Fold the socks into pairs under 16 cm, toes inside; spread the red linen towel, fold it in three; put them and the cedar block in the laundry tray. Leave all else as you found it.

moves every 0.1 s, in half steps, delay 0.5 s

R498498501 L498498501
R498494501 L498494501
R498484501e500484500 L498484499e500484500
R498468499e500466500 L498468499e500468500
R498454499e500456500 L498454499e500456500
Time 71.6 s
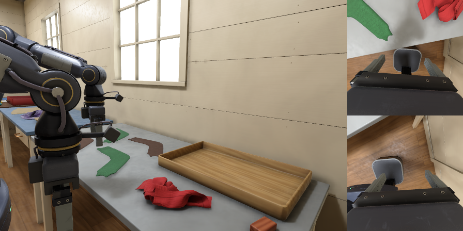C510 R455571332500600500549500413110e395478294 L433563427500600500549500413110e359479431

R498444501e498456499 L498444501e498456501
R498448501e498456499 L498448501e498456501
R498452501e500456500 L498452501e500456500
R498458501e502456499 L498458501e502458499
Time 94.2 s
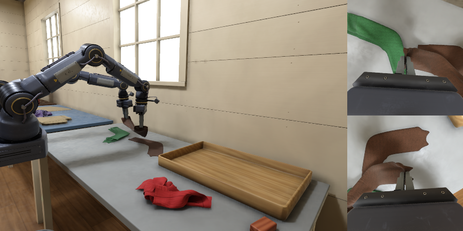C510 R461574535499600500501500400003e409481484 L424575602510598516583500445004e347503559

R591502498502498454500 L587502493549506453500
R553512488501498475500 L552512477515512471500
R503526474499498502500 L499526475472512497500
R459538466497500528500 L456540469442514522500e474460565
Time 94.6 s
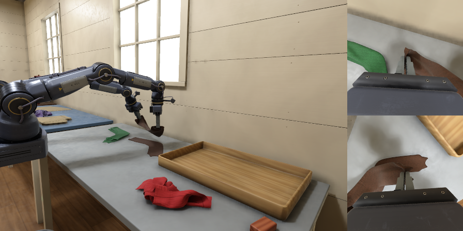C510 R484574536505600501502501400003e418500488 L446574602531581549584500446004e355508546

R435546460499500540500 L434542462428516532500
R429558460500500537500 L430554455427516528500
R435568462501500525500 L435562460435512520500
R446572471499500513500 L446566469449510512500
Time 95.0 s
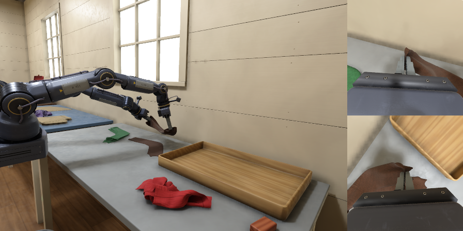C510 R500577534528596501504500400003e420506489 L461577600552557564581492442004e362519534

R456570475 L454564477460508507500
R464562481 L464556481469506502500
R473546487 L471542485478502502500
R483530490 L478528489486502502500
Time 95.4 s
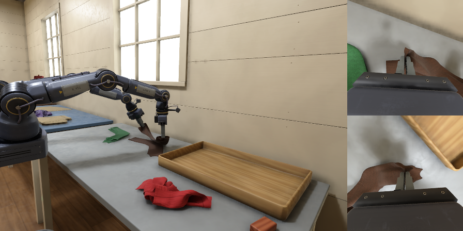C510 R488588526503600500504500400003e423507484 L449588592541588524579479442004e356512548

R490514492500500500525 L486514495492502500524
R495504489 L486504502494500502500
R497496490 L487496504
L490496503498500501500
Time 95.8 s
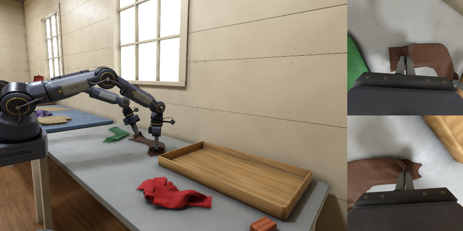C510 R480603522499600500504500400003e424505482 L441601587538593498577467445004e351519558

R497496497
hold
hold
hold
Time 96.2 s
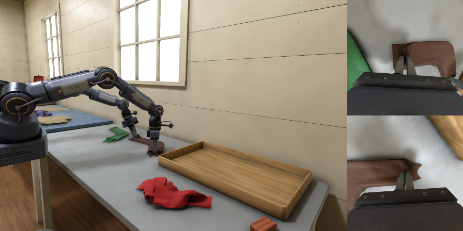C510 R478606520499600500504500400005e424505482 L439604587537593492577465447015e350521561

hold
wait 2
R496496501 L494496500
R494496502
hold
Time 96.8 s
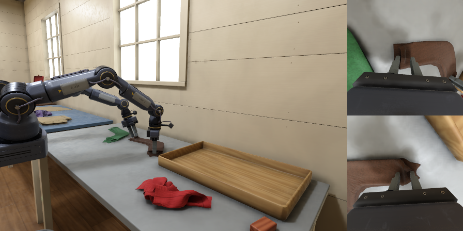C510 R478606519499600500504500400028e424504481 L438604587536593492577465447028e349521561

L496498499
R498498501
hold
R496492495 L494492502
R497482488502500499539 L488484503499500502500
R500478484506500498500 L479472508495500505500
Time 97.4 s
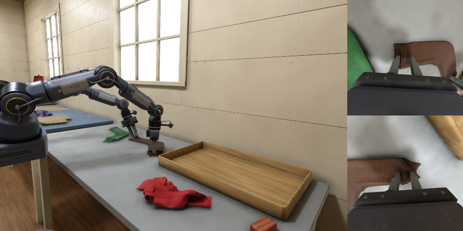C510 R478605519499600500504500400028e424504481 L438603587536593492577465447028e349521562

R498480484510500499500 L472462510491500507503
R497486488 L458452499491508511500
L446448484490522515511
L442462477499540519500
R498498501 L444484476509558518511
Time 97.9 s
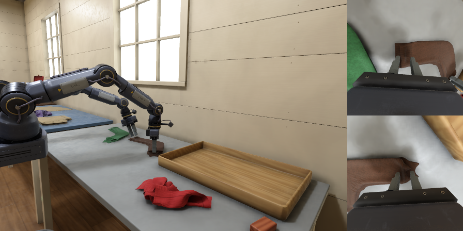C510 R478604518499600501504501400028e424502480 L437602588535593491578465447028e349519562

L447496473515568517500
L450498476518570512507
L450500478519568509500
L450498478521570509508
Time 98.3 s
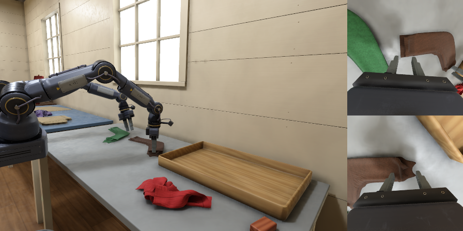C510 R478602516500600505504505400065e424499476 L428592587526595482575469442039e346513565

L450498476522570506500
L450498476521568502505
L447510475518562499500
L443526474516556498500
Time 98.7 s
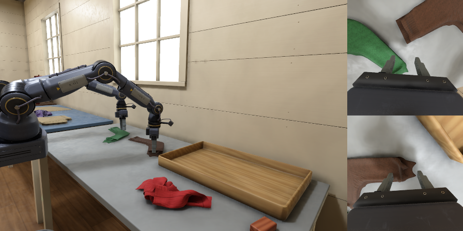C510 R478602516500600505504505400067e424499477 L418591582508599485541483410054e345507563

L448542477510538499500
L455550479504524499500
L472536487500510500500
L486514495
